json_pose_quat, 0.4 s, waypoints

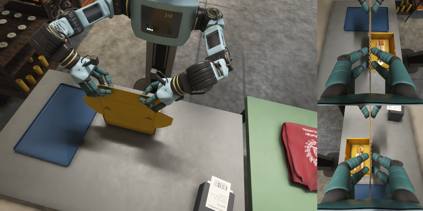R 582 -106 1081, 4 64 -77, 100 -2 3, 4, tips 19 -10 131, 19 10 131, -19 10 131, -19 -11 130. L 586 45 1082, 1 -64 -77, -100 2 -3, 2, tips 19 9 131, 19 -10 131, -19 -10 131, -19 10 131. Base. Camera 925 109 1603, -53 -3 -85, -20 98 9
{"right": {"position": [0.582, -0.106, 1.081], "rotation": [0.229, -0.669, -0.661, -0.253], "gripper": 0.004, "thumb": [0.019, -0.010, 0.131], "index": [0.019, 0.010, 0.131], "middle": [-0.019, 0.010, 0.131], "ring": [-0.019, -0.011, 0.130]}, "left": {"position": [0.586, 0.045, 1.082], "rotation": [0.235, 0.652, -0.676, 0.249], "gripper": 0.002, "thumb": [0.019, 0.009, 0.131], "index": [0.019, -0.010, 0.131], "middle": [-0.019, -0.010, 0.131], "ring": [-0.019, 0.010, 0.131]}, "base": [0.000, 0.000, 0.000]}

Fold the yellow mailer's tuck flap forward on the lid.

{"right": {"position": [0.575, -0.106, 1.081], "rotation": [0.202, -0.659, -0.669, -0.278], "gripper": 0.000, "thumb": [0.019, -0.007, 0.131], "index": [0.019, 0.006, 0.130], "middle": [-0.019, 0.007, 0.131], "ring": [-0.019, -0.008, 0.131]}, "left": {"position": [0.579, 0.045, 1.081], "rotation": [0.207, 0.642, -0.685, 0.276], "gripper": 0.000, "thumb": [0.019, -0.004, 0.126], "index": [0.019, 0.008, 0.123], "middle": [-0.019, 0.008, 0.122], "ring": [-0.019, -0.007, 0.123]}}
